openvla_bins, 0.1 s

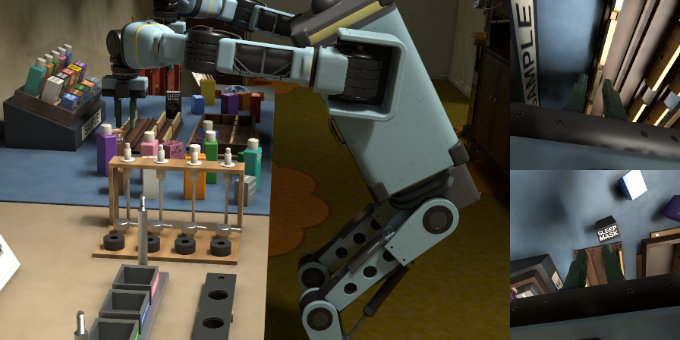R -256 -297 2063, -5 94 32, 100 6 0, 24. L -337 -122 1902, -4 95 31, 100 5 -2, 24. Base. Camera 525, 4 -95 -31

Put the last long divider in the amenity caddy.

128 128 128 128 128 128 56 128 128 128 128 128 128 56 128 128 128
